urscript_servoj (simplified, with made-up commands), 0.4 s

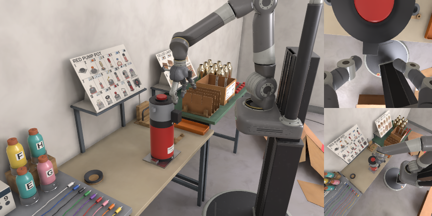R joints -21 1 -12 122 -22 67 101, 455 46 396, 1 -6 -100, -31 -95 6, 56, tips 0 -42 176, 30 124 157, 0 38 178, -30 125 157. Torso joints 781. Base. Camera 287 1308 930, 18 -89 -42, -98 -20 -1
servoj([-0.3673, 0.0237, -0.2104, 2.1246, -0.3899, 1.1737, 1.7635])
rq_move(161)
set_thumb([0.000, -0.042, 0.176])
set_index([0.030, 0.124, 0.157])
set_middle([0.000, 0.038, 0.178])
set_ring([-0.030, 0.125, 0.157])
set_torso([0.781])
set_base([0.000, 0.000, 0.0000])

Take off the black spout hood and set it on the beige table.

servoj([-0.3611, 0.1308, -0.2028, 2.1722, -0.2722, 1.0040, 1.8368])
set_thumb([0.000, -0.041, 0.176])
set_index([0.030, 0.125, 0.157])
set_middle([0.000, 0.039, 0.178])
set_ring([-0.030, 0.125, 0.156])
set_base([0.000, 0.000, 0.0001])
